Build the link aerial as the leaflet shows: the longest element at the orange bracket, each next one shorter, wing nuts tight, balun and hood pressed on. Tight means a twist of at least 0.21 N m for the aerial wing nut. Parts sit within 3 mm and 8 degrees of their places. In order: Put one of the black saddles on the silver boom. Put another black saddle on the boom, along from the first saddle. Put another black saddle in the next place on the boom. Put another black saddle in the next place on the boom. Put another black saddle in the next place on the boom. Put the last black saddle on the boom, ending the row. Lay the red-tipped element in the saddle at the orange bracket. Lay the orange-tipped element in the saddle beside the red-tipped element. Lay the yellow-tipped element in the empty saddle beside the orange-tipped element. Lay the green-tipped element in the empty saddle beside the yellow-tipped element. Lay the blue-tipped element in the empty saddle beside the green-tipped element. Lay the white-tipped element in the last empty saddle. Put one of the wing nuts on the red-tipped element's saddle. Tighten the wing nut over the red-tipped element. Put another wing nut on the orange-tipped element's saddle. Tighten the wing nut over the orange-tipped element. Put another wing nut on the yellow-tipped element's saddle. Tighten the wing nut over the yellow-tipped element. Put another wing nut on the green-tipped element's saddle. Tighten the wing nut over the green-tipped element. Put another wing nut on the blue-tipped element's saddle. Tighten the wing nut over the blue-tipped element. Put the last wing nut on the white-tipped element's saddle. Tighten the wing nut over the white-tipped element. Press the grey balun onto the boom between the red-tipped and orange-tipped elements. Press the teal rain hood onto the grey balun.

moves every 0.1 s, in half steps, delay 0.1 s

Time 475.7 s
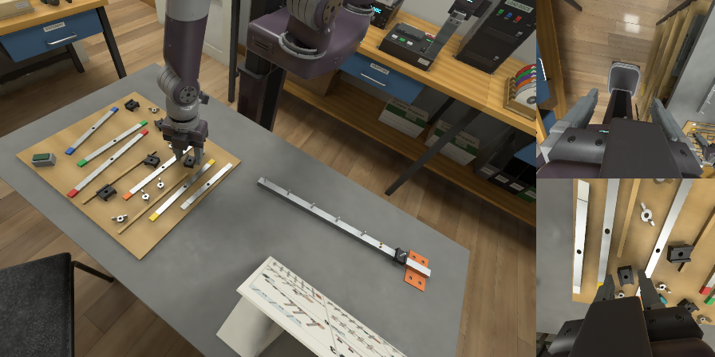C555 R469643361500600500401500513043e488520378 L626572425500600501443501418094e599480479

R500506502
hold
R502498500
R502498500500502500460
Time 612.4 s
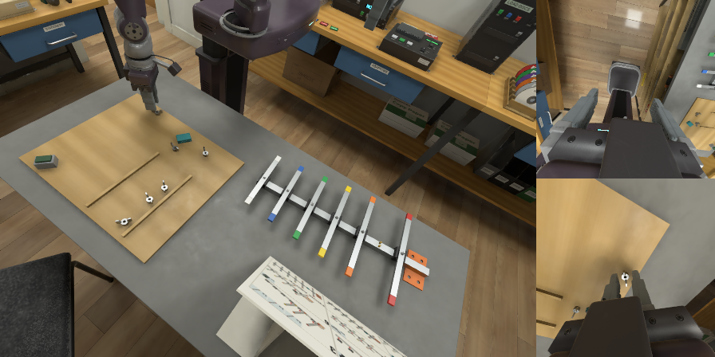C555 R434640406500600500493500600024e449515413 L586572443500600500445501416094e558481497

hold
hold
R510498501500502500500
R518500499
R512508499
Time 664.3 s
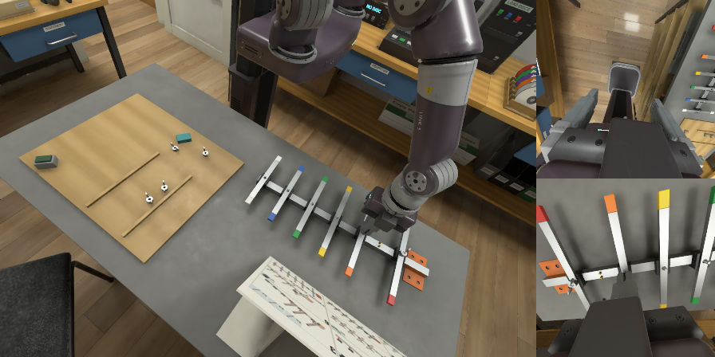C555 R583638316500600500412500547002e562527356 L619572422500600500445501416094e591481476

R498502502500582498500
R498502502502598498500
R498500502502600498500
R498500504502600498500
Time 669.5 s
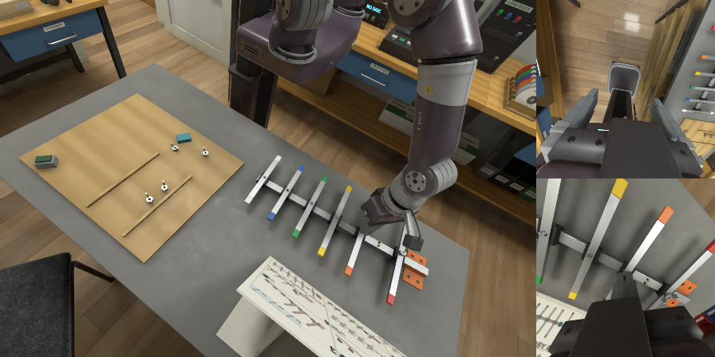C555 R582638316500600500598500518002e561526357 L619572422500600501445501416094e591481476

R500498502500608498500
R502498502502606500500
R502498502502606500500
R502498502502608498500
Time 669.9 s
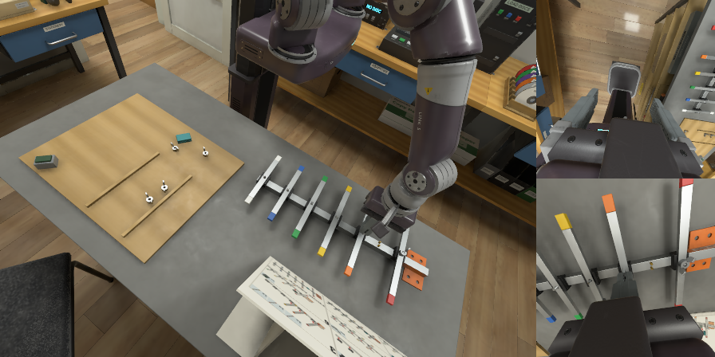C555 R582638316499600500581500442002e562526356 L619572422500600501445501416094e591481476

R500498502500608498500
R500498502500608498500
R500498502500608498500
R500498502500608498500
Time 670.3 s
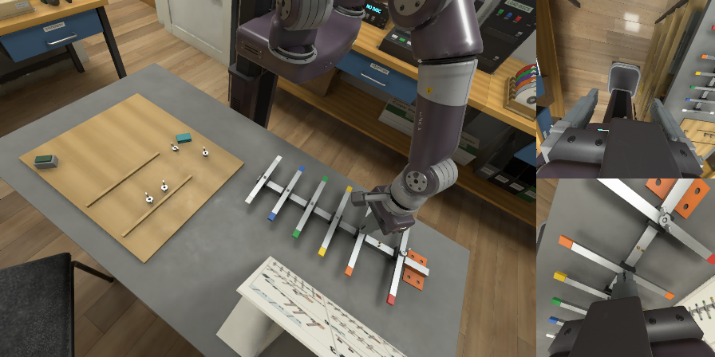C555 R582638316499600500513500401002e562526357 L619572422500600501445501416094e591481476

R500498502500608496500
R500498502500608496500
R500498502500606498500
R500498502500608498500
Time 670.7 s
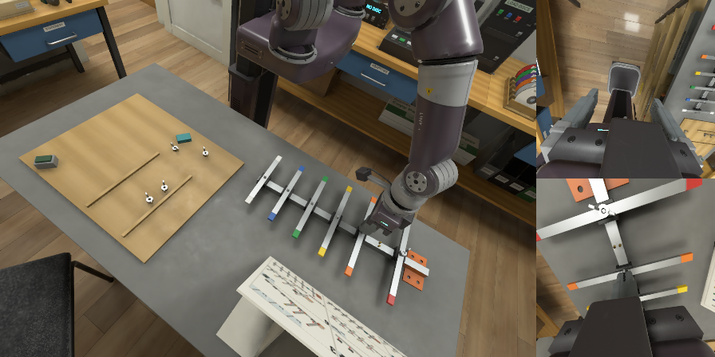C555 R582638317499600500436500423002e562527356 L619572422500600501445501416094e591481476

R500498502500608498500
R500498500500606498500
R500498500500606498500
R500498502500606500500
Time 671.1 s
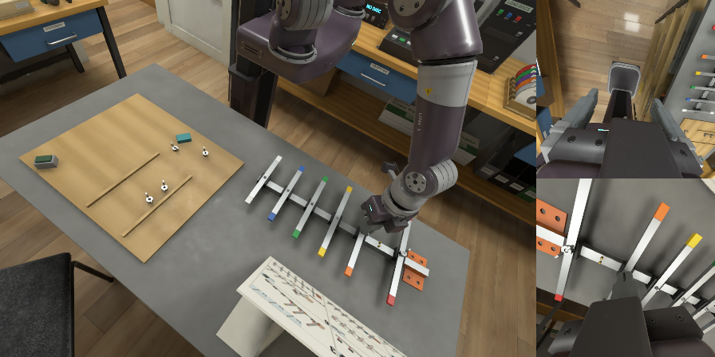C555 R583638316500600500401500484002e562527356 L619572422500600501445501416094e591481476

R500498502500608500500
R500498502500608500500
R500498504500608498500
R500498504500608498500
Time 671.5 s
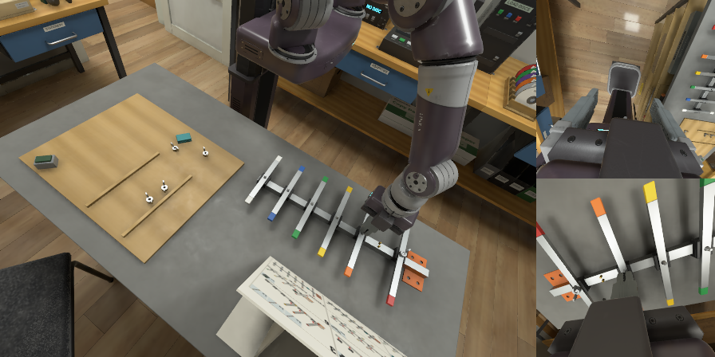C555 R583638316500600500427500569002e562527356 L619572422500600501445501416094e591481476

R498498504500606500500
R498498504502608500500
R500498504502608498500
R500498504500608498500
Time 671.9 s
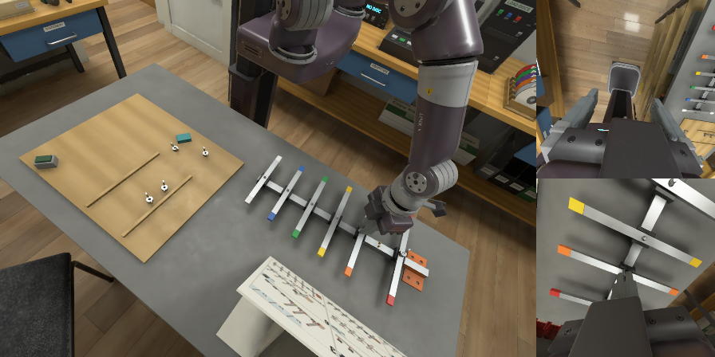C555 R583638316500600500501500600002e562527356 L619572422500600501445501416094e590481476

R500498504500608498500
R500498504500602498536
R500498504500562500500
hold
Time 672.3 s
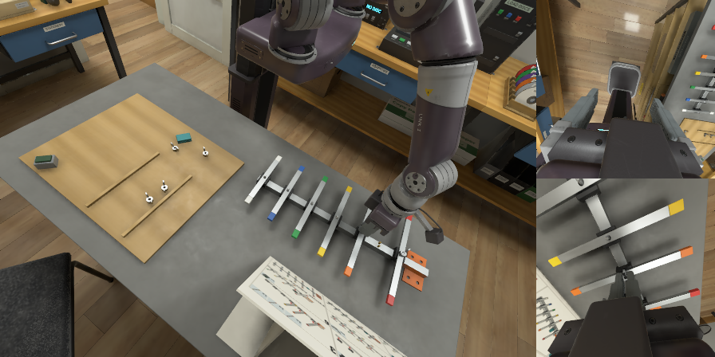C555 R582638316500600500569500573023e562527356 L619572422500600501445501416094e590481476

hold
R500498502498492498500
R500498502498456498500
R498496502500414500500
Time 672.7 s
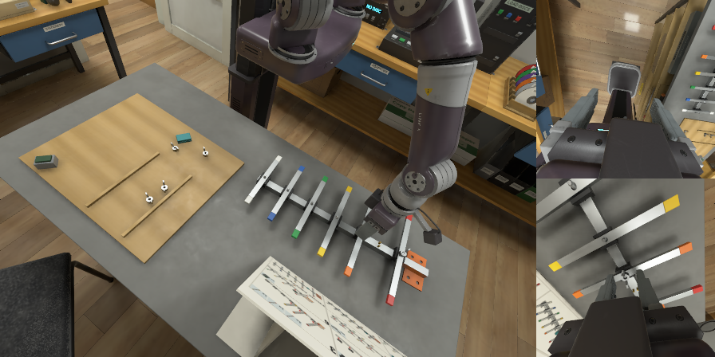C555 R583638316500600500567500575038e562526356 L619572422500600501445501416094e591481476

R500496502500394502500
R500498502498394500500
R500498504498394500500
R498498504500392500500
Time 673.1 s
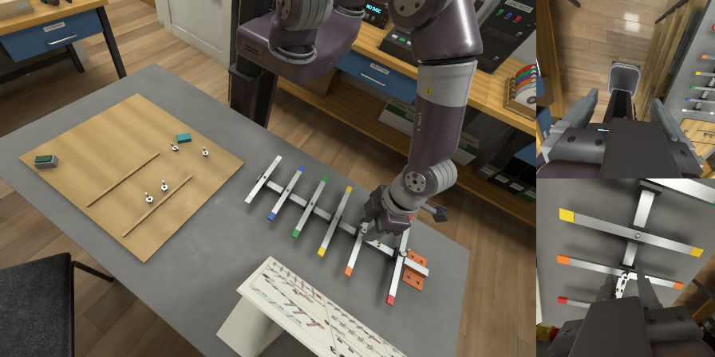C555 R583638316500600500495500600038e562527356 L619572422500600501445501416094e591481476

R500498502500392500500
R500498502498392500500
R500498502498392500500
R500496502500392500500
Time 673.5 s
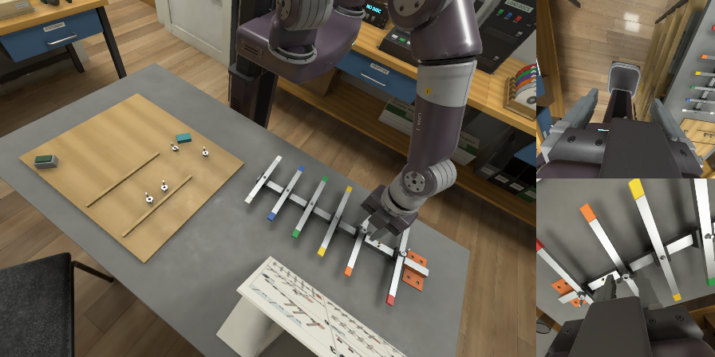C555 R583638316500600500423500564038e562526356 L619572422500600501445501416094e591481476

R500496502500394502500
R498498504498394502500
R500498504498392500500
R500498502500392500500
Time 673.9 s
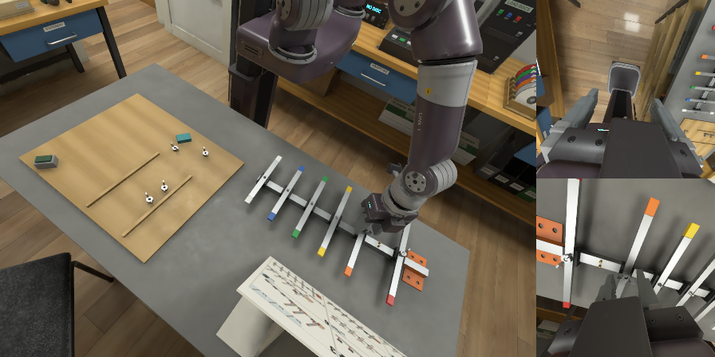C555 R583638316500600500401500489038e562526356 L619572422500600501445501416094e591481476

R500498502500392500500
R498498502498392500500
R498496502498394500500
R500496504498392502500
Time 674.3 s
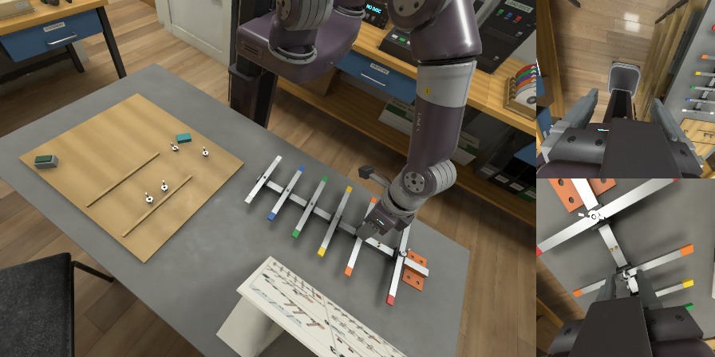C555 R582638316500600500441500419038e561527356 L619572422500600501445501416094e591481476

R500498504498394502500
R500498502500392500500
R500498502500392500500
R500498502498394500500
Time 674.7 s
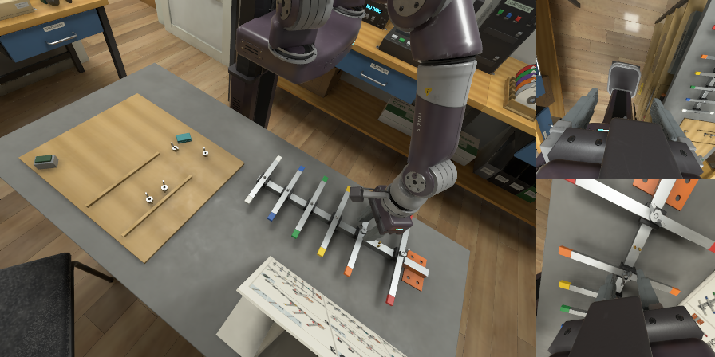C555 R583638316500600500519500402038e561527356 L619572422500600501445501416094e591481476

R500498502498394500500
R500496504498392500500
R500496504498392500500
R498498502498394500500
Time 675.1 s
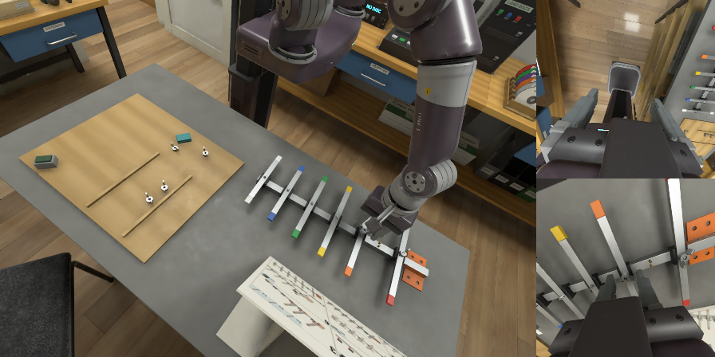C555 R583638316500600500584500446038e561527356 L619572422500600501445501416094e591481476

R498498502498394500500
R500498502498400500500
R500498502498438500500
R500498502500480500500
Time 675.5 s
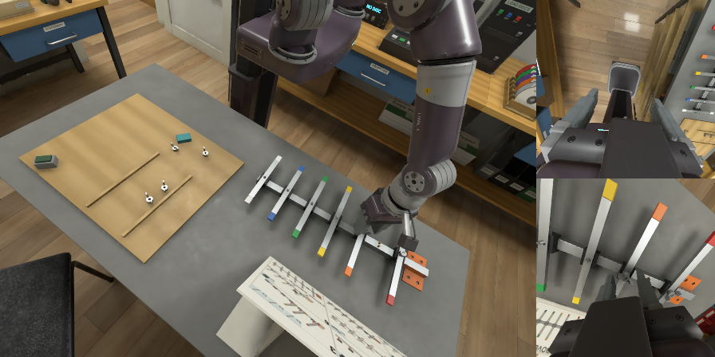C555 R583638316500600500598500518038e561527356 L619572422500600501445501416094e591481476

hold
R500496502500500500462
hold
hold
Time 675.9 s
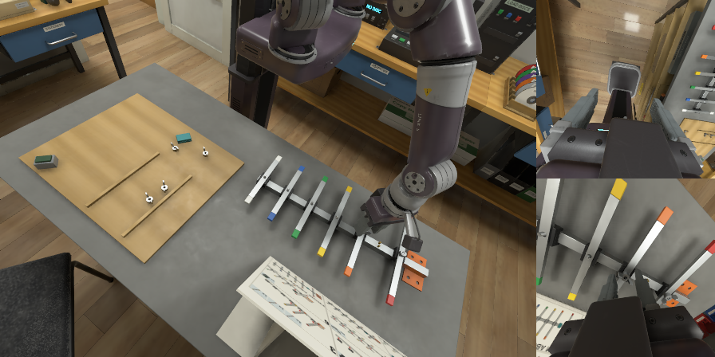C555 R583638316500600500598500522018e561527356 L619572422500600501445501416094e591481476

hold
hold
hold
R500498504500546500500
R500498504500592500500
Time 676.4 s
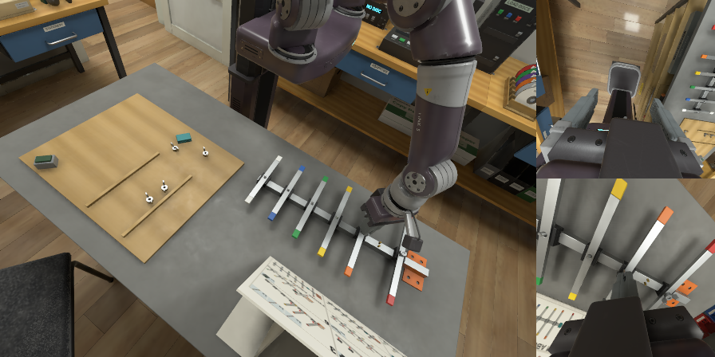C555 R583638316500600500598500522002e561527356 L619572422500600501445501416094e591481476

R500498504500606500500
R500498504502606500500
R500498504502608498500
R500498504500608498500
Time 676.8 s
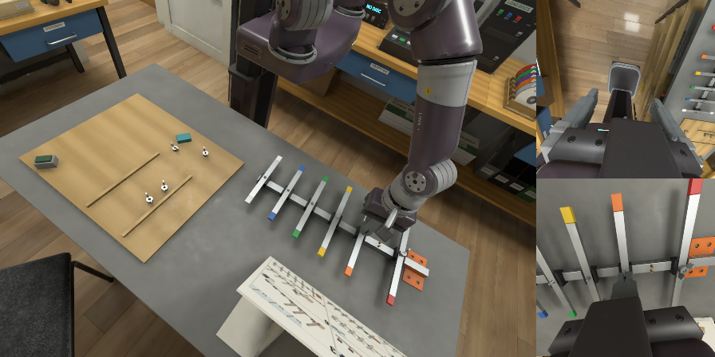C555 R582638316500600500587500450002e562527356 L619572422500600501445501416094e591481476

R500498502502608498500
R500498502502608498500
R500498502502608498500
R500498502500606498500
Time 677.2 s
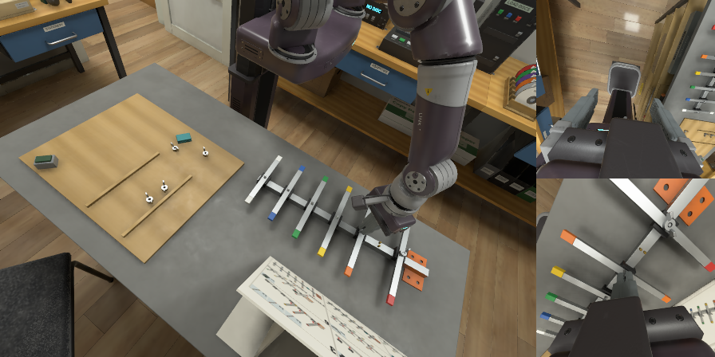C555 R582638316499600500522500402002e562527356 L619572422500600501445501416094e591481476

R500498502500608498500
R500498502500608498500
R500498502500608498500
R500498502500606498500
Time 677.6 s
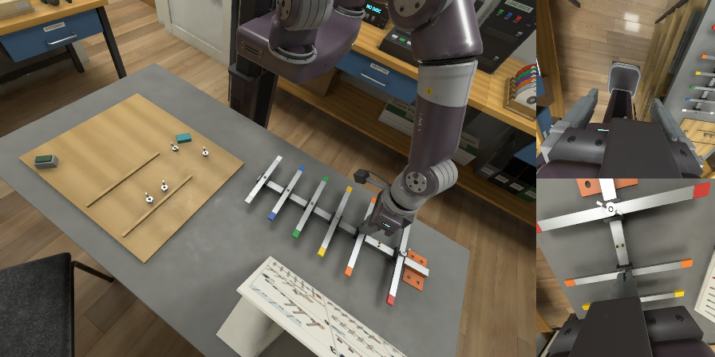C555 R582638316499600500444500417002e562527356 L619572422500600501445501416094e591481476

R500498502500608498500
R500498502500608498500
R500498502500608498500
R500498502500608500500
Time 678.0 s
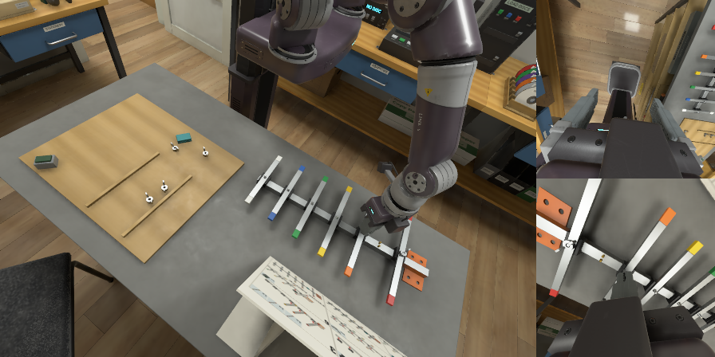C555 R582638316500600500401500484002e562527356 L619572422500600501445501416094e591481476

R500498502500606500500
R500498502500608498500
R500498502500608498500
R500498502500608498500
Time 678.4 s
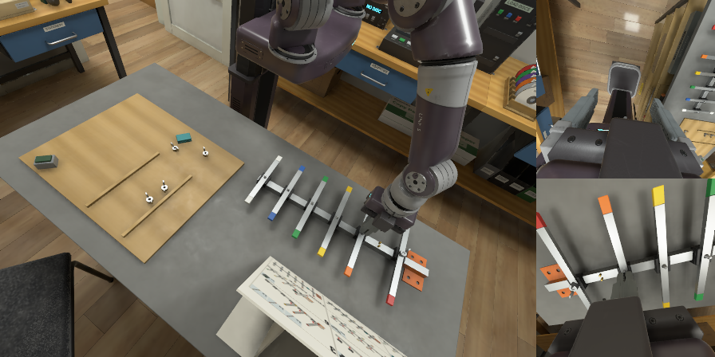C555 R583638316500600500421500562002e562527356 L619572422500600501445501416094e591481476

R500498502500606498500
R500498502500608498500
R500498504500608498500
R500498504500608498500
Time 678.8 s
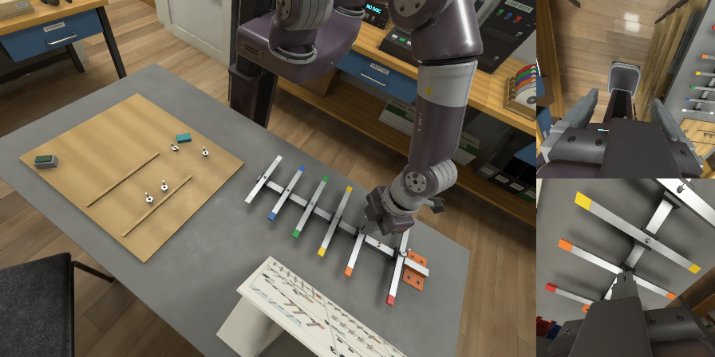C555 R583638316499600500491500600002e562527356 L619572422500600501445501416094e591481476

R500498504500608498500
R500498504500600498536
R500498504500562498500
R500498502500522498500
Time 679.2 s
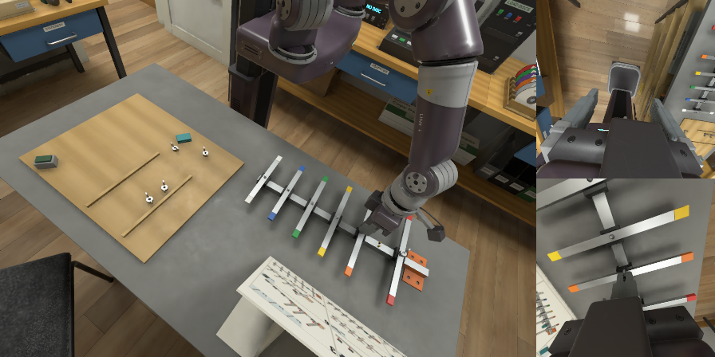C555 R583638316499600500565500576011e562527356 L619572422500600501445501416094e591481476

hold
R500498502500492500500
R500498502498454500500
R500498502498414500500
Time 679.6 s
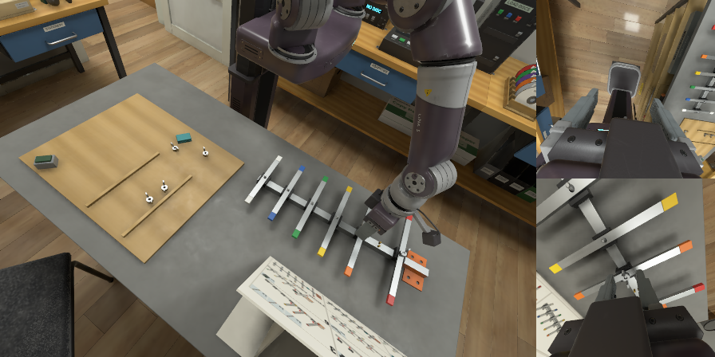C555 R583638316500600500571500571038e562527356 L619572422500600501445501416094e591481476

R500496504498394500500
R500496504500392500500
R498498502500392500500
R498498502498392500500
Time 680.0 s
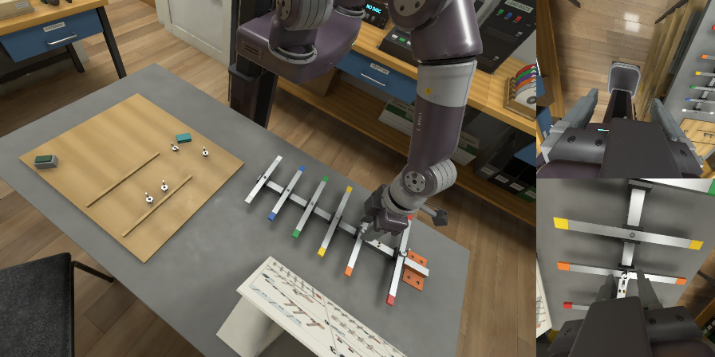C555 R583638317500600500506500600038e562527356 L619572422500600501445501416094e591481476

R500498502498394500500
R500498502500392500500
R500498502500392500500
R500498504498392500500
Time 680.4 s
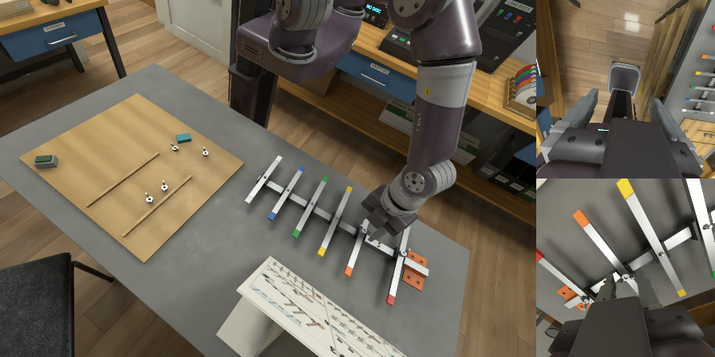C555 R583638316500600500431500573038e562527356 L619572422500600501445501416094e591481476

R500498504498392500500
R500496502498394502500
R500496502498394502500
R500498502500394500500
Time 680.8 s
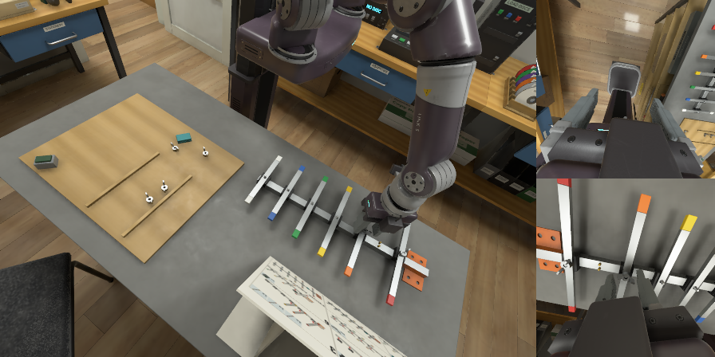C555 R583638316500600500400500509038e562527356 L619572422500600501445501416094e591481476

R498498502500392500500
R498498502498392500500
R500498504498392502500
R500498504498394502500
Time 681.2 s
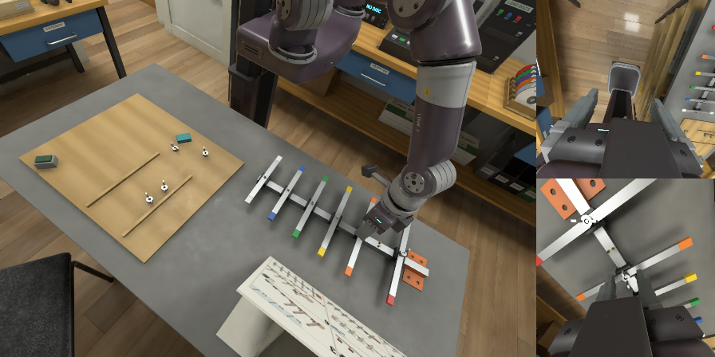C555 R583638316500600500425500434038e561527356 L619572422500600501445501416094e591481476

R500496502500394500500
R500496502500392500500
R500498502498392500500
R500498504498392500500
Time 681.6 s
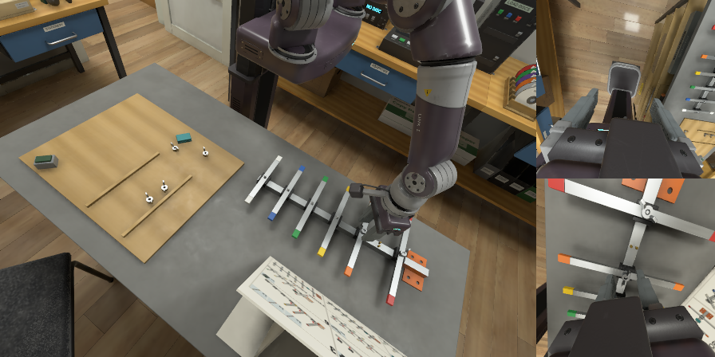C555 R583638316500600500507500400038e562527356 L619572422500600501445501416094e591481476

R498498504498392500500
R498498502498394500500
R500498502498394502500
R500496502498392502500
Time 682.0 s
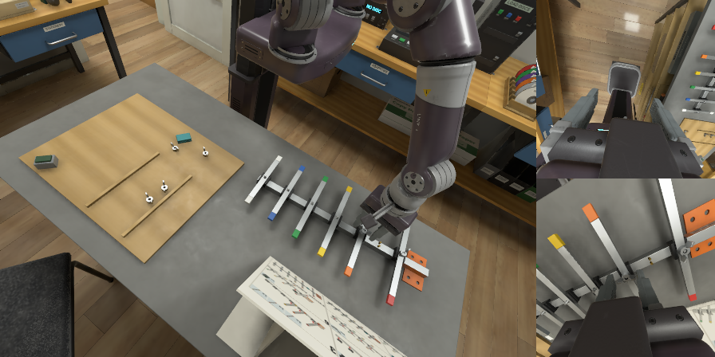C555 R582638316500600500578500437038e561527356 L619572422500600501445501416094e591481476

R500496502500394500500
R500498502500402500500
R500498502498438500500
R500498502498478500500
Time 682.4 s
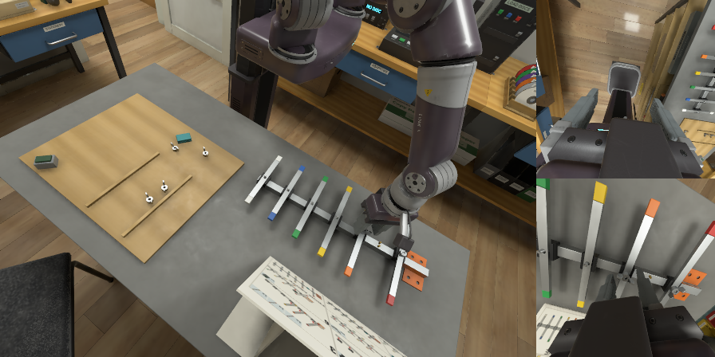C555 R583638316500600500599500511038e562527356 L619572422500600501445501416094e591481476

hold
R500498504500500500462
hold
hold
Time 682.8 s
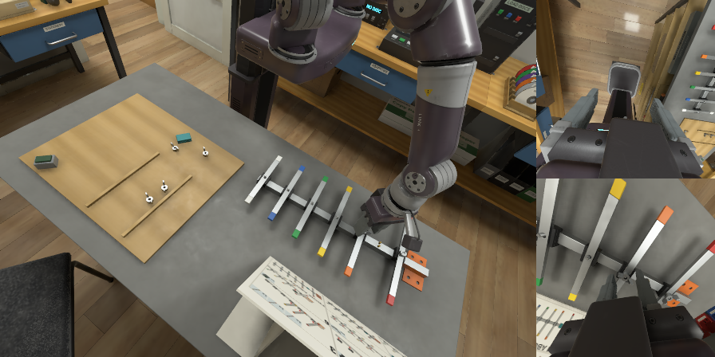C555 R583638316500600500598501521021e562527356 L619572422500600501445501416094e591481476

hold
hold
hold
R500498502500546498500
R500498502500590498500
